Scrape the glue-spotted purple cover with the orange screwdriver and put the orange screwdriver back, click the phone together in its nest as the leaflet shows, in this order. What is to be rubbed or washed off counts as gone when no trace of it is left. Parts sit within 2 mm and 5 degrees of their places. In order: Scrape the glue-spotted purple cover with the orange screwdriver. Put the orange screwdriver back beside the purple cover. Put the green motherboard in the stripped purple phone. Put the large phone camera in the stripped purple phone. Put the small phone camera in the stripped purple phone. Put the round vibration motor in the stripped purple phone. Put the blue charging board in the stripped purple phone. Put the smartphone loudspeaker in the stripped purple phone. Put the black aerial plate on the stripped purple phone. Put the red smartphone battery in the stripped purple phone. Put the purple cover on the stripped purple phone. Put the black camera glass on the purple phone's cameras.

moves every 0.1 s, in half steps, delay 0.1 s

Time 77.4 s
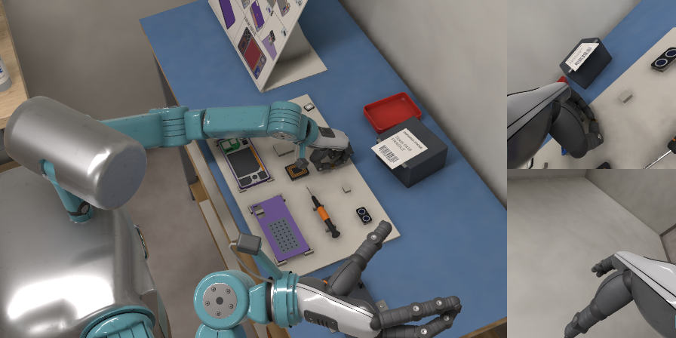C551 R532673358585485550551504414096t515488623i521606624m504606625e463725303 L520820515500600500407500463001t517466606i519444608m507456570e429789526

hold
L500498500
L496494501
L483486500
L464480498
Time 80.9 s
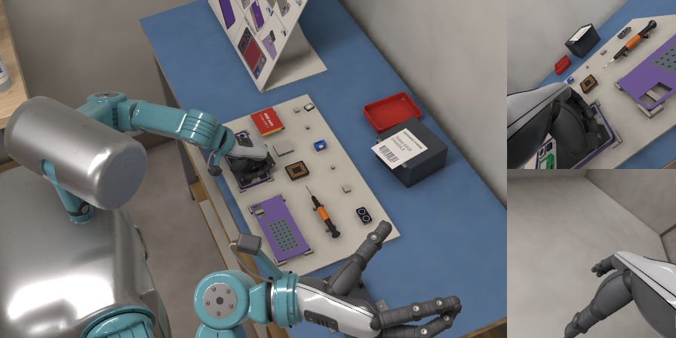C551 R532673358585485550551504414096t515488623i521606624m504606625e463725303 L475821511500600494407498463001t517466606i519444608m507457569e391791542

Lt500502500i500498500
Lt500502500i500497500
Lt500501500
L500500500
L500498500i499498501
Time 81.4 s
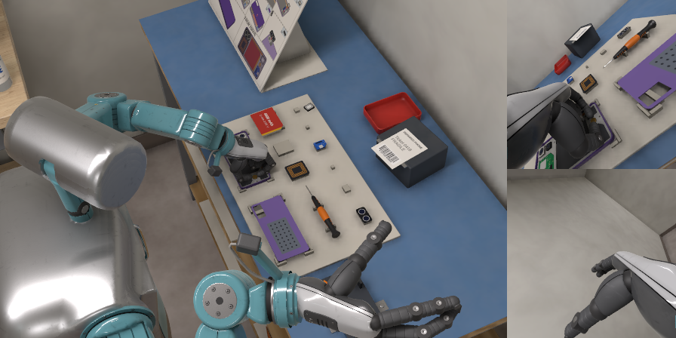C551 R532673358585485550551504414096t515488623i521606624m504606625e463725303 L475821511500600494407498463004t517468606i519442607m507457569e391791542

L501492502i499498501
L501484502i499498501
L500478500t500499500i500498500m500500502
L500472500i500499500
L500472500m500500502
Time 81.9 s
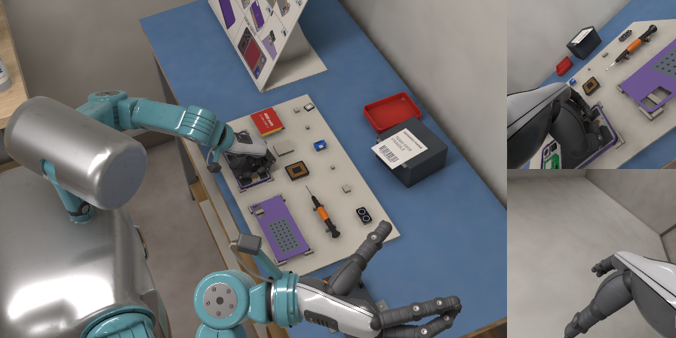C551 R532673358585485550551504414096t515488623i521606624m504606625e463725303 L475816511500600494407498463005t517467606i518439608m507457570e392789542

L500476500m500500504
L500484500m500500502
Lm500500502
Lm500500502
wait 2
Lt500501501i499499502
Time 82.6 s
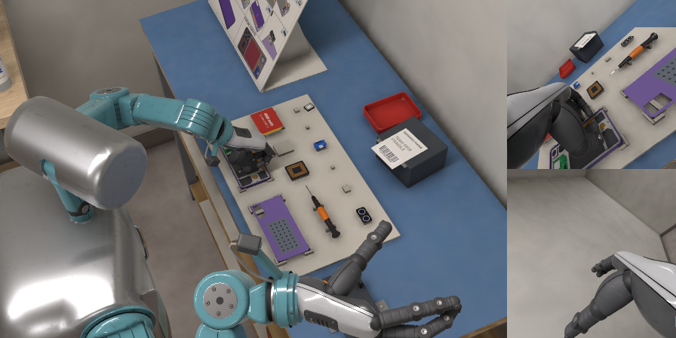C551 R532673358585485550551504414096t515488623i521606624m504606625e463725303 L475813511500600494407498463004t517467606i518439608m507457574e394788543

Lt501507508i498490511
Lt501522517i497473517
Lt500536516i497464513
Lt499532509i500470504
Lt498524500i501483498
Lt498512498i501493498
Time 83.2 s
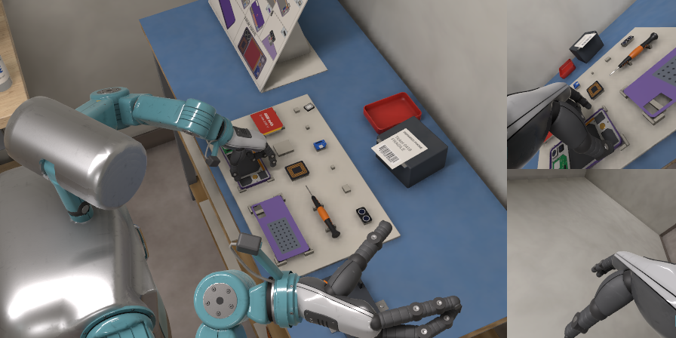C551 R532673358585485550551504414096t515488623i521606624m504606625e463725303 L475813511500600494407498463061t517504625i515399625m507457575e394788543

Lt498506499
hold
hold
hold
hold
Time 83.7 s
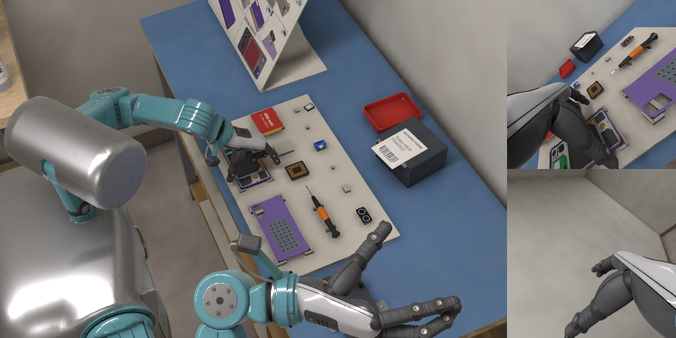C551 R532673358585485550551504414096t515488623i521606624m504606625e463725303 L475813511500600494407498463072t515512623i515395624m507457575e394788543

L506498501500506500500t500499500i500504501
L511494505500514500500t500494502i500513502e498486508
L518492509502524499500t500489501i500518501e496480512
L524490513502534499500t500485501i500515501
L529488514501540497500i500512500
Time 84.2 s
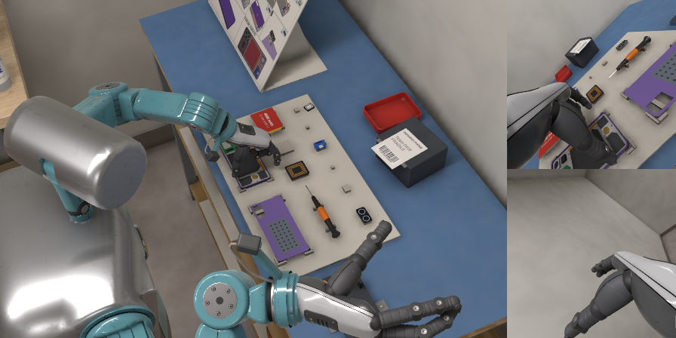C551 R532673358585485550551504414096t515488623i521606624m504606625e463725303 L478811512500600495402498479052t515501625i515412625m507457575e394785545

L534486518501546497500t500490499i500513500
L542488522501552497500t500489500i500512500
L549492525502556499500t500488500i500512500
L557496526502560499500t500488500i500512500
L561500528502564496500t500490500i500512500
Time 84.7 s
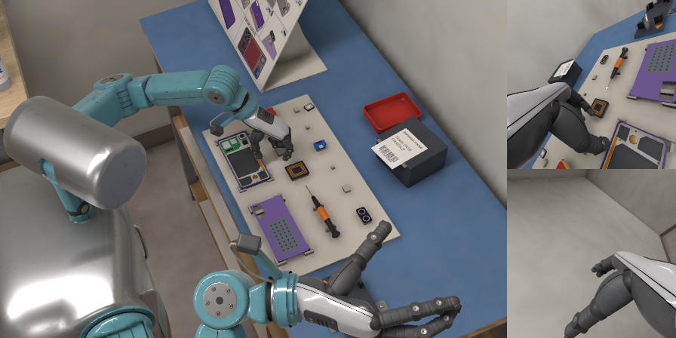C551 R532673358585485550551504414096t515488623i521606624m504606625e463725303 L490809518498600496404500527026t515484624i515431626m507457575e401781545

L563500532502564496500t500491500i500506500
L560502531503564498500t500490500i500505500
L557500529503562498500t500489500
L553502527503556498500t500498499i501505499m500500499
L545504522503548498500t500498499i501505499m500500497
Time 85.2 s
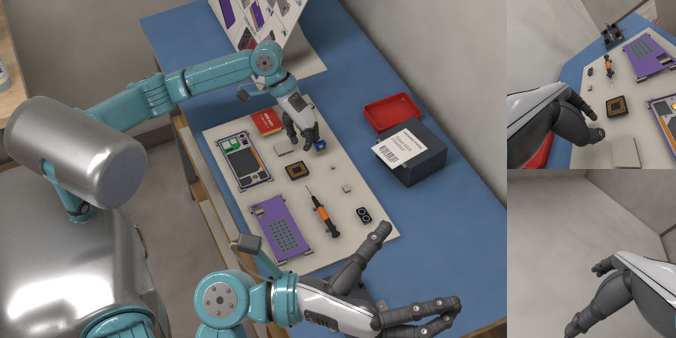C551 R532673358585485550551504414096t515488623i521606624m504606625e463725303 L506809526499600498434501575007t515470624i516440625m507457574e424776538

L538506520503542498500t500497500i500499500m499500500
L531506517503536498500t500497500i500501500m499500500
L527504515502530499500t500497500m500500498
L520504511503522501500t500499500i500498500m500500501
L512504506503516501500t500499500i499497500
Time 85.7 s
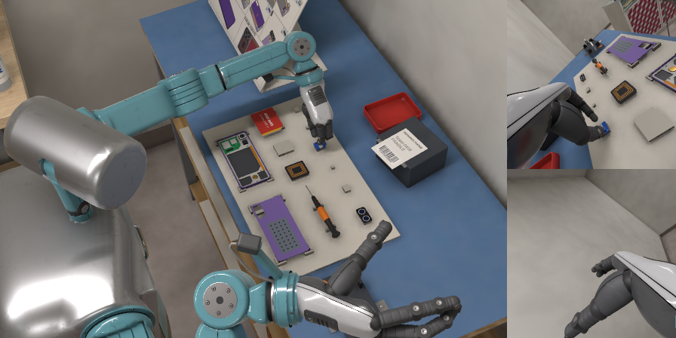C551 R532673358585485550551504414096t515488623i521606624m504606625e463725303 L514810530500600499460501592004t515468624i516442625m506457572e443763526

hold
hold
hold
hold
L501506502
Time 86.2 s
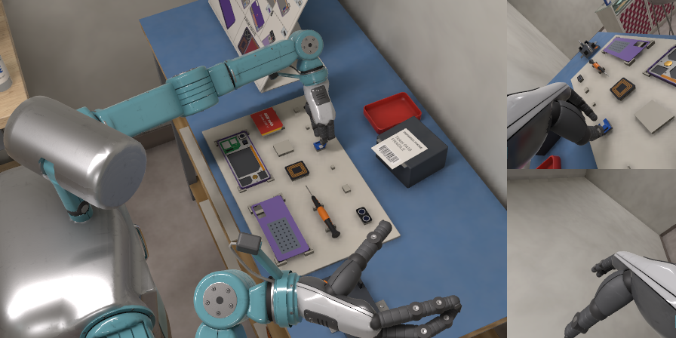C551 R532673358585485550551504414096t515488623i521606624m504606625e463725303 L514810530500600500463500593005t515468624i516439625m506457575e447759523

L501512502
L500516500
L500518500
L500516500
L502508499
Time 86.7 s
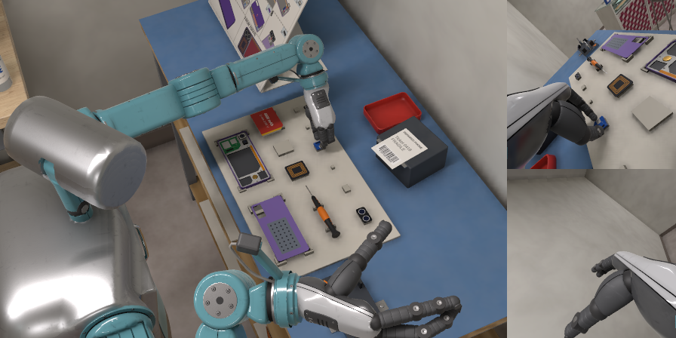C551 R532673358585485550551504414096t515488623i521606624m504606625e463725303 L514815531500600500463500593005t515468624i516439625m506457575e449759520

hold
L500502500
Lt500497499i500503499m500500498e498506504
Lm500500497
Lm500500497
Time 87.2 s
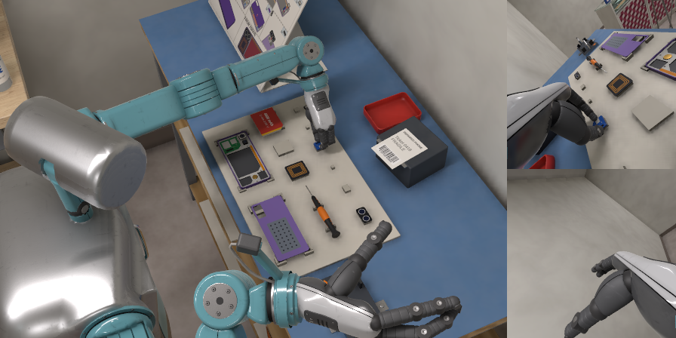C551 R532673358585485550551504414096t515488623i521606624m504606625e463725303 L514815530500600500463500593003t515466624i516441624m506456573e449759520

Li500501500m500500497
Lm500500497
Lm500500497
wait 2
Lt500497500i500502500m500500499
L500500500i500502499m500500498
Lm500500497
Lt500497499i500502499
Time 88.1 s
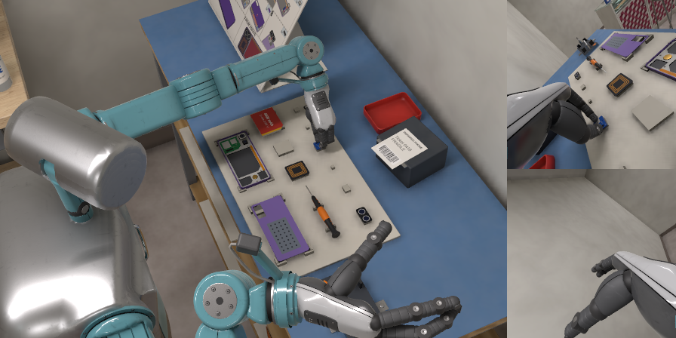C551 R532673358585485550551504414096t515488623i521606624m504606625e463725303 L514815530500600500463500593000t515464624i516443624m506456567e448759521

Lm500499498
hold
hold
Lm500500499
L501500502
hold
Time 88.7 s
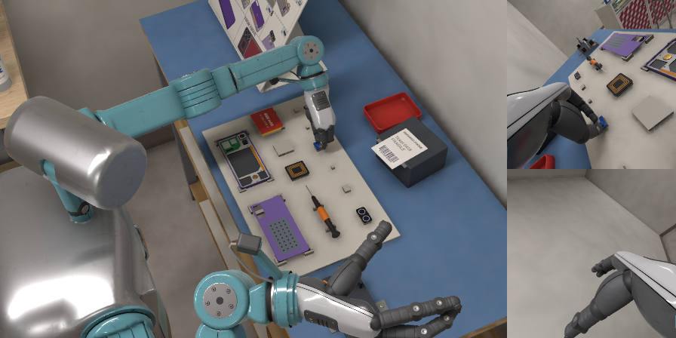C551 R532673358585485550551504414096t515488623i521606624m504606625e463725303 L514815531500600500463500593000t515464623i516443624m506455565e448759521

hold
hold
L500494500e490510510
L499490498e480518521
L487488495e459540543
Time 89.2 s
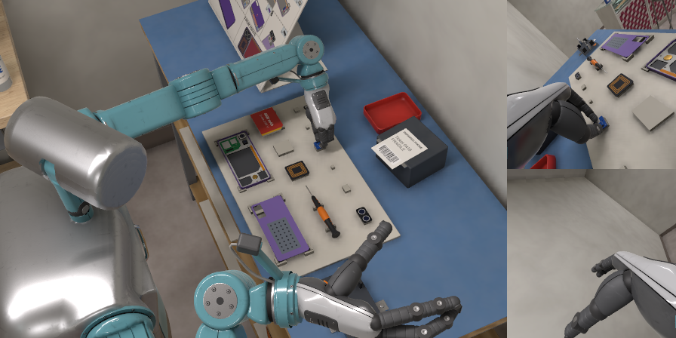C551 R532673358585485550551504414096t515488623i521606624m504606625e463725303 L514814531500600500463500593000t515464623i516443624m506455564e447760522

L474486487e443552552
L460486481
L446486472
L432488465
L417492458
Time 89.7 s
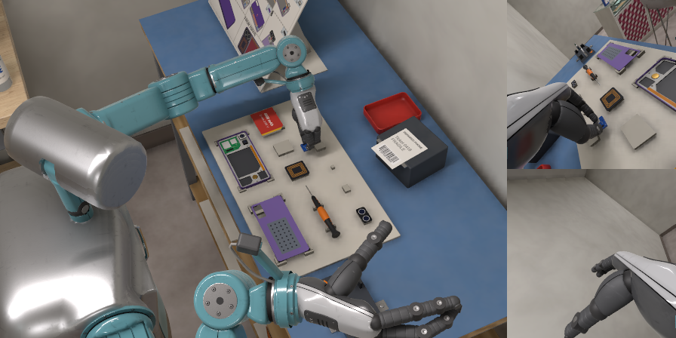C551 R532673358585485550551504414096t515488623i521606624m504606625e463725303 L505810526500600501463499593000t515464623i516443624m506455564e434772533

L408496452
L403502448
L406504448
L416510456
L428516463e430504519
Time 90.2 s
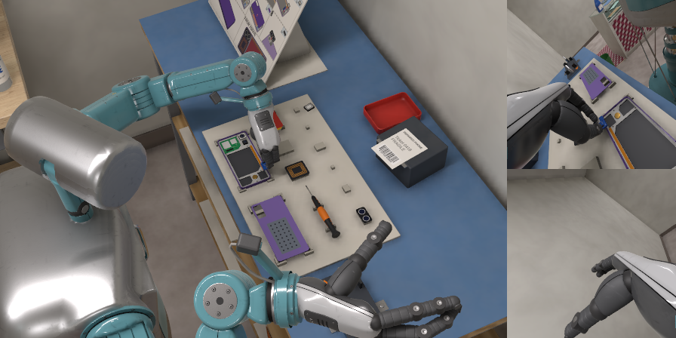C551 R532673358585485550551504414096t515488623i521606624m504606625e463725303 L478811512500600501463499593000t515464623i516443624m506455564e405782544

L447518473
L466514482
L483508490
hold
hold
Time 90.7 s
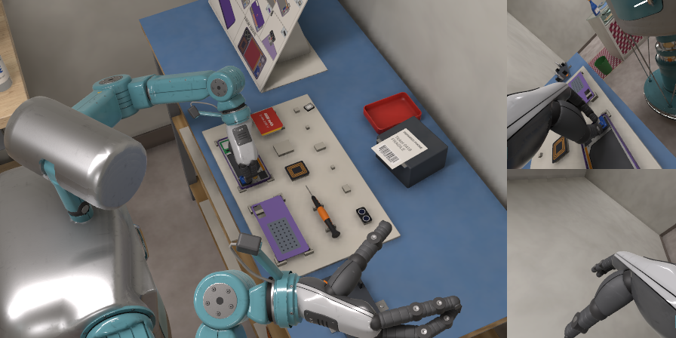C551 R532673358585485550551504414096t515488623i521606624m504606625e463725303 L470814507500600500463500593000t515464623i516443624m506455564e397782546

hold
L501504502497498507500
L503510501496496515500
L503510501
L503508501
L499506503
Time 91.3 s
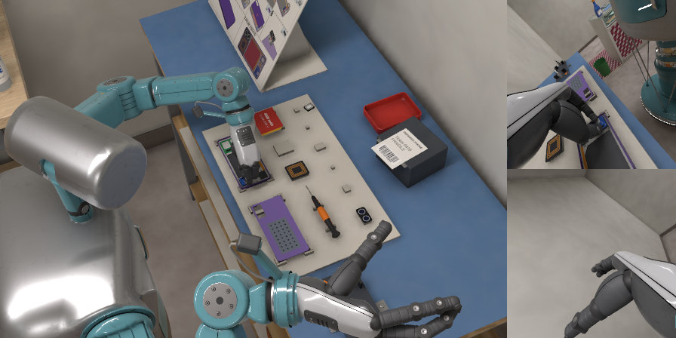C551 R532673358585485550551504414096t515488623i521606624m504606625e463725303 L470815507493600498461499592000t515464623i516443624m506455564e400783545

L500506500
L500504500
hold
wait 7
L497502499
hold
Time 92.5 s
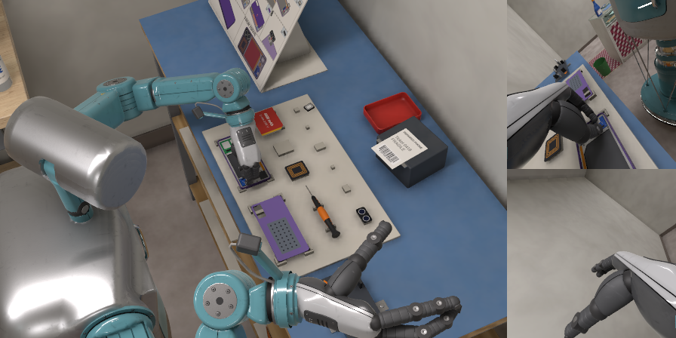C551 R532673358585485550551504414096t515488623i521606624m504606625e463725303 L470816507493600498461499592000t515464623i516443624m506455564e399783545

L500502500
hold
hold
Lt500498500i500502500m500500501
Lt500502500i500498500m500502503
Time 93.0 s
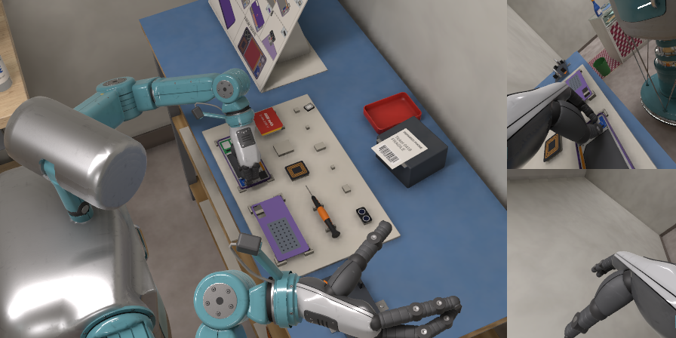C551 R532673358585485550551504414096t515488623i521606624m504606625e463725303 L470816507493600498461499592000t515464623i516443624m506455564e399783545

Lt500505501i499495501m500503506
Lt500507501i499493501m500500505
Li499493501m500500504
Li499493501
Li499493501m500500502
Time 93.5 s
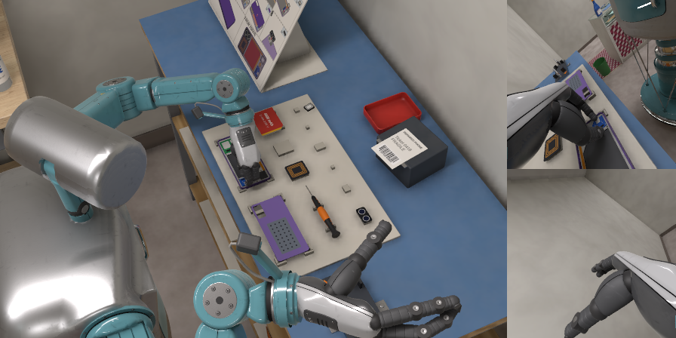C551 R532673358585485550551504414096t515488623i521606624m504606625e463725303 L470816508493600498461499592007t515470624i516440624m506457571e399783545

L501498497i499492502m500500502
L501494497m500500502
L501488497i498491502m500499502
L502486499
L500486500i499496501
L500490500i501503499
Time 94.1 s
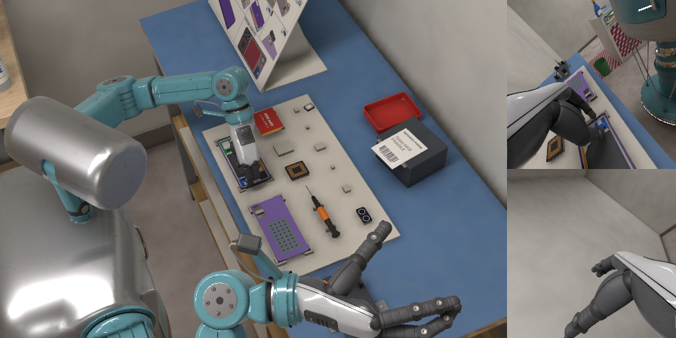C551 R532673358585485550551504414096t515488623i521606624m504606625e463725303 L470814507493600498461499592012t515471624i514431626m507456574e400782545

Li501505499
hold
hold
L506498508500490500500t500498500i500502500
L514494520500478500500t500496499i500504499m500500499
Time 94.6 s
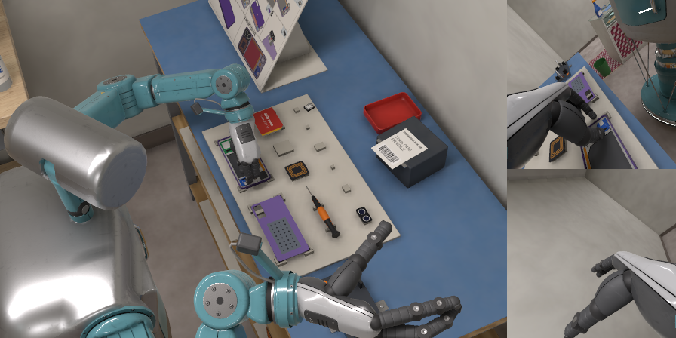C551 R532673358585485550551504414096t515488623i521606624m504606625e463725303 L470813507493600498461499592010t515471624i515436625m507456574e400782545

L522490536502462499500t500498500i500502500m499500500
L533490548502448499500t500498500i500502500
L541490559502440499500t500495499i500505499m500500498
L547490567504436499500t500499500i500501500m500500501
L551492574504434499500t500496499i500504499m500500499
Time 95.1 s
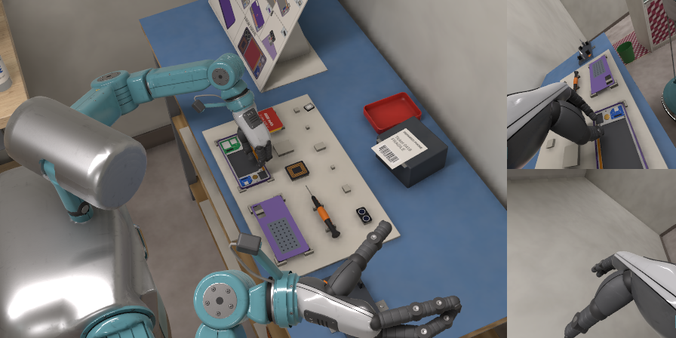C551 R532673358585485550551504414096t515488623i521606624m504606625e463725303 L477811518494600496430499572004t515467624i516440625m506456574e397780547

L555496579503432498500t500502501i500498501m500500501
L558500579503432498500
L558500579505432497500m500500501
L558500579505434497500
L556500581505434497500
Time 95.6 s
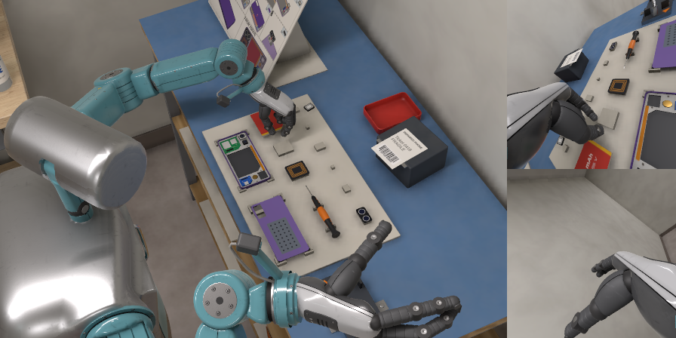C551 R532673358585485550551504414096t515488623i521606624m504606625e463725303 L493810540497600497401498512005t515467625i516439626m506456574e402779546

L555504576504436499500
L552508571504438499500
L545510561506444498500
L538510551506452498500
L530508540503464498500
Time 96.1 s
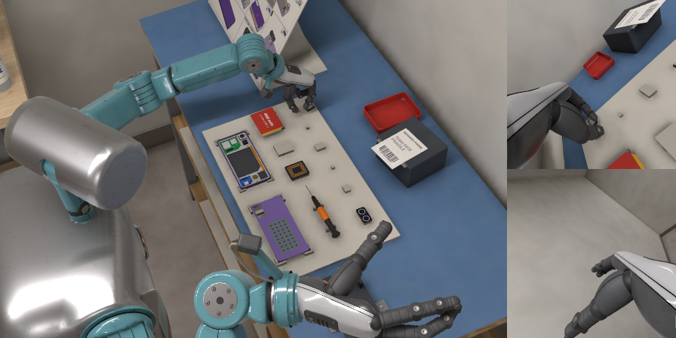C551 R532673358585485550551504414096t515488623i521606624m504606625e463725303 L506811559500600499409499458005t515467625i516439626m506456574e415779542

L521506527502476499500
L511504512503488501500
L502502503
hold
hold
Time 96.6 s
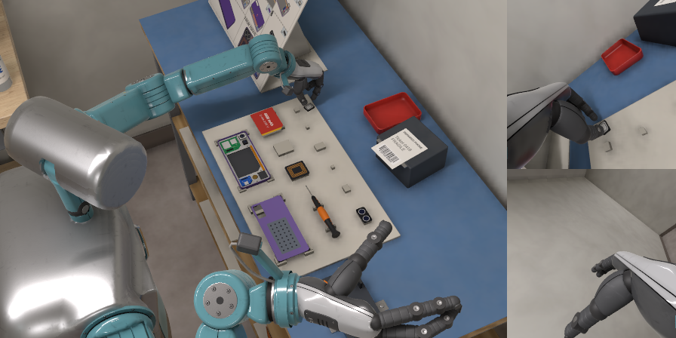C551 R532673358585485550551504414096t515488623i521606624m504606625e463725303 L509812564500600500417500444005t515467625i516439626m506456574e418779540

L500506500
L499512498
L501518497
L502520499
L500516500
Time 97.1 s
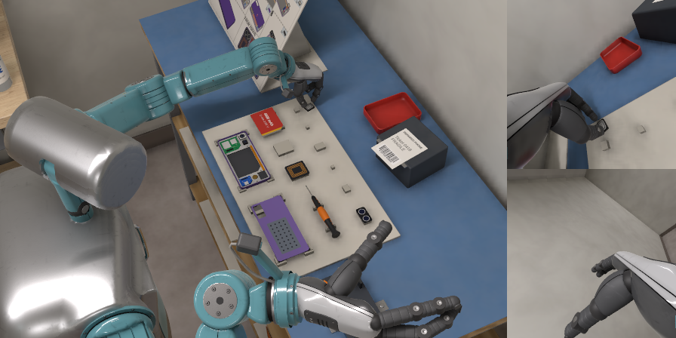C551 R532673358585485550551504414096t515488623i521606624m504606625e463725303 L509815564500600500417500444005t515467625i516439626m506456574e418780540

L500510500
hold
hold
Lt500496500i500501500
Lt500494500
Lt500494500
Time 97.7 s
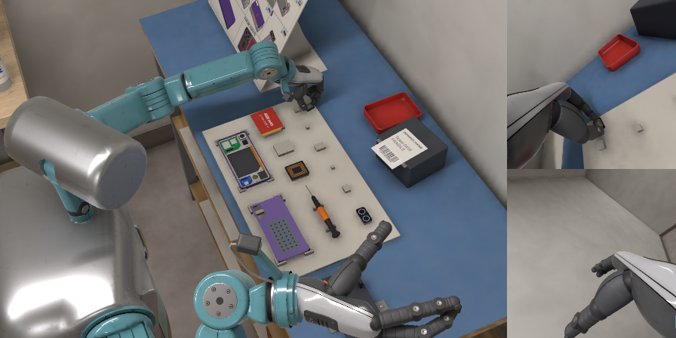C551 R532673358585485550551504414096t515488623i521606624m504606625e463725303 L509817564500600500417500444004t515466625i516439626m506456574e418780540

Lt500493500
Lt500493499
Lt500496499i500504499
Lt500495498i500506499m500500498
Li501506499m500500497
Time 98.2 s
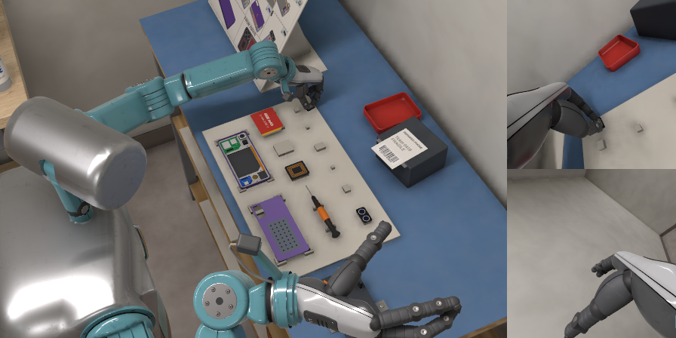C551 R532673358585485550551504414096t515488623i521606624m504606625e463725303 L509816564500600500417500444000t515461625i516441625m506456574e418780540

Lm500500497
Lm500500497
Lm500500497
hold
L500500500
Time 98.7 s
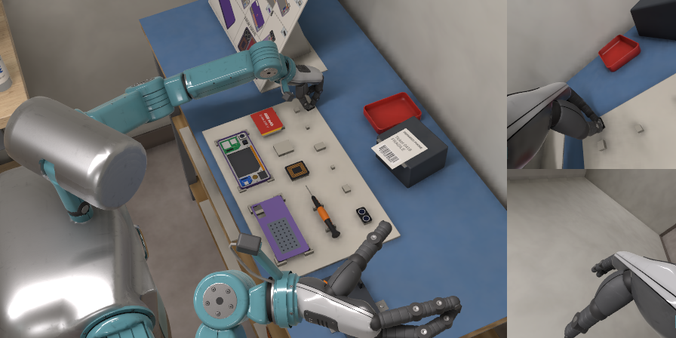C551 R532673358585485550551504414096t515488623i521606624m504606625e463725303 L509816564500600500417500444000t515461625i516442626m506456569e418780540

L499496498
L494488492500510500500
L489482484500522500500
L481478469500536500500
L476478458500548500500
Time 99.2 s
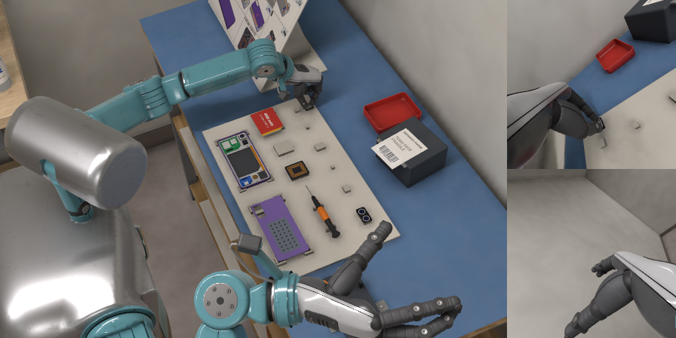C551 R532673358585485550551504414096t515488623i521606624m504606625e463725303 L508814561500600501411500454000t515461625i516442626m506456569e414780542

L469480448498558501500
L466484441497564499500
L462490434497566499500e464492515
L459496431498566501500
L457498428498566501500
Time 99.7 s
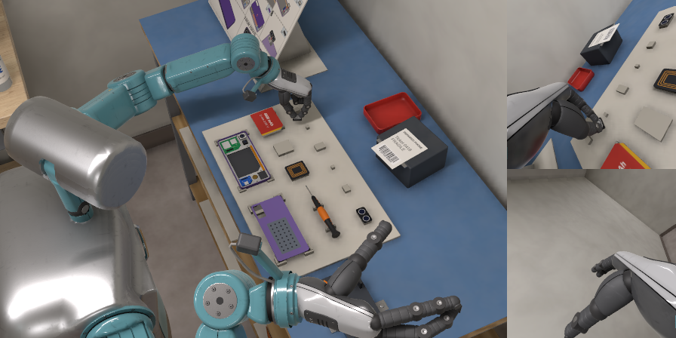C551 R532673358585485550551504414096t515488623i521606624m504606625e463725303 L500810548500600500400500501000t515461625i516442626m506456569e407779545

L459500426498568501500
L459500426498568501500
L459502426498566501500
L457502428498564501500
L459502431498564501500
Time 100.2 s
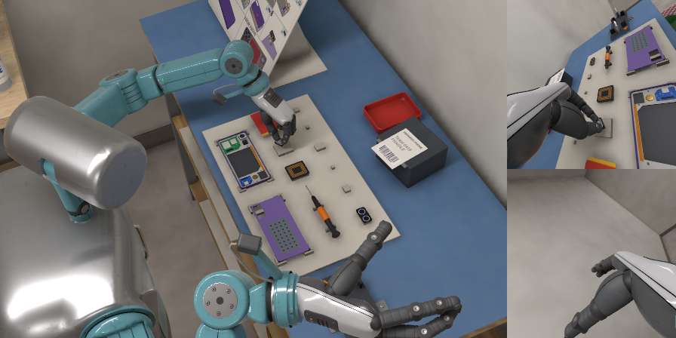C551 R532673358585485550551504414096t515488623i521606624m504606625e463725303 L488810527500600500422500562000t515461625i516442626m506456569e402780546

L464504435498562501500
L470506443498554501500
L476506458500540500500
L483504473500528500500
L493502486498514501500
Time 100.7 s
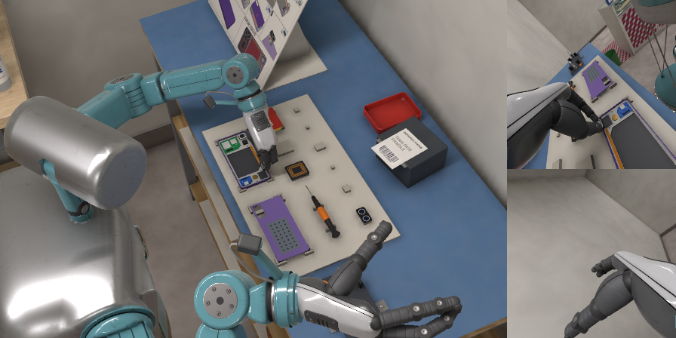C551 R532673358585485550551504414096t515488623i521606624m504606625e463725303 L480811513501600500458500591000t515461625i516442626m506456569e405781544

hold
hold
L500500500
L500502500
L501510502497492509500
L504516502493484517500
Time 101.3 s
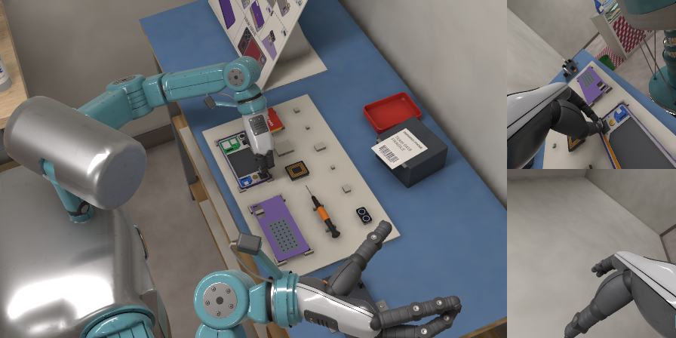C551 R532673358585485550551504414096t515488623i521606624m504606625e463725303 L479811511499600499461500592000t515461625i516442626m506456569e406782544

L503516501494488512500
L500514500498496504500
L498512501
L500508500
L502506499
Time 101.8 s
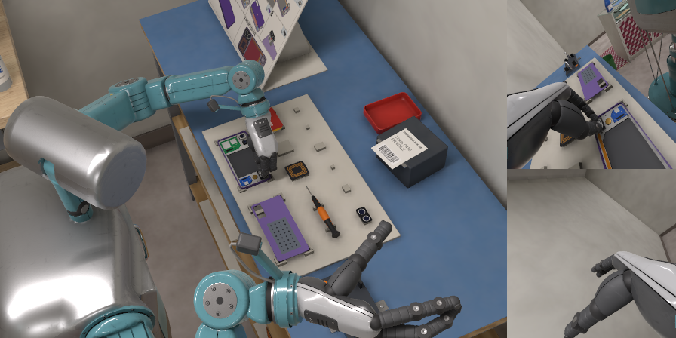C551 R532673358585485550551504414096t515488623i521606624m504606625e463725303 L479815512492600496455500589000t515461625i516442626m506456569e407783543

L500506500
hold
hold
hold
Li500504499
Lt501500499i500501499m500500502
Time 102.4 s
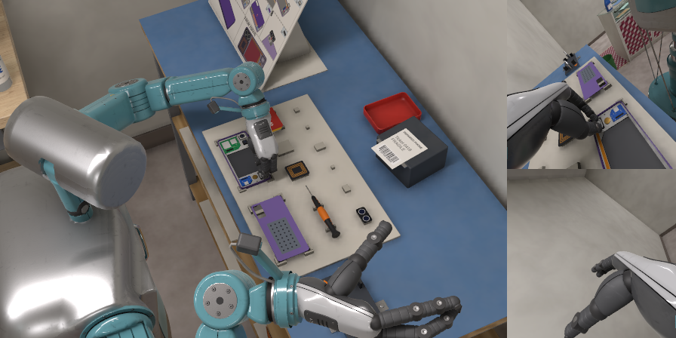C551 R532673358585485550551504414096t515488623i521606624m504606625e463725303 L479816511492600496455500589000t515461625i516442626m506456569e407783543

Lt501504500i500498500
Lt501506500i500497500m500499503
Li499497500m500500502
Lt500504500m500500502
Li499498500m500500502
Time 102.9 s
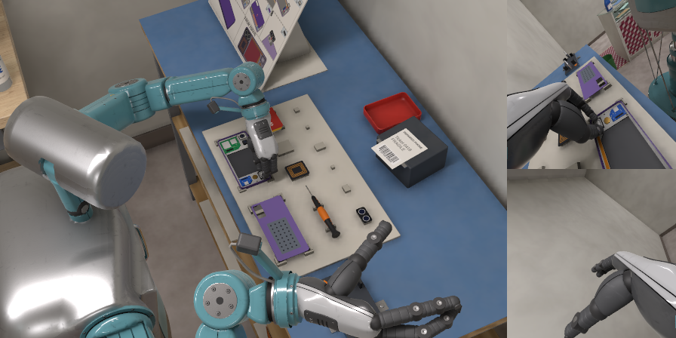C551 R532673358585485550551504414096t515488623i521606624m504606625e463725303 L479816512492600496455500589004t515467624i516440625m506456572e407783543

Lt500501500m500500502
Lt500499500
L502496499m500501501
L502492499
L500488500
L500486500i500501500
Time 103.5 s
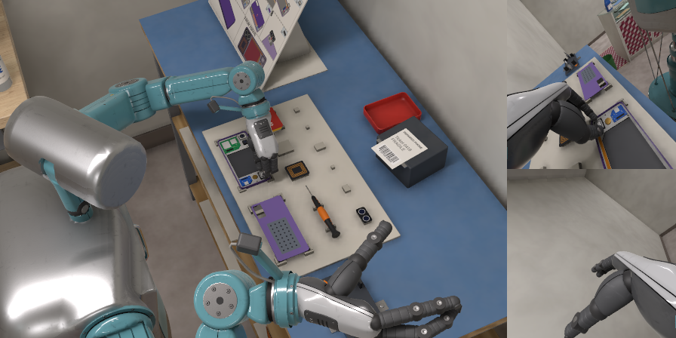C551 R532673358585485550551504414096t515488623i521606624m504606625e463725303 L479815511492600496455500589004t515467624i515439625m506457575e407783543

L500486500
L500490500
hold
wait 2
Lt500502500i500497500
Lt499511502i500486502m499499511
